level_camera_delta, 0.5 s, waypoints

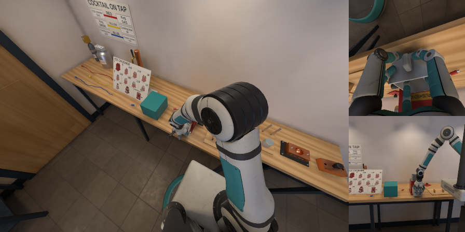R 57 779 383, 18 96 20, 20 -23 95, 47, tips 0 -32 147, 30 -10 147, 18 25 147, -18 25 147, -33 -12 148. Base. Camera 839, 0 83 55, 100 0 0

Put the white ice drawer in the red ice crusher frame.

R498470497505518506501t500500500i501499500m501500500r500500500l503503499 B500500500
